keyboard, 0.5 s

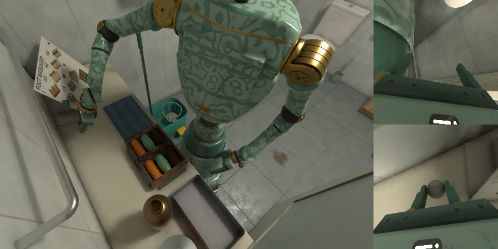R -474 770 489, -49 84 -24, -45 -1 89, 43. L 211 971 390, -76 64 -6, -23 -36 -91, 110. Base. Camera 1606, 5 83 56, 100 -6 0

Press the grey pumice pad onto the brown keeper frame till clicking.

R> d88 r46 s26 q9 x13
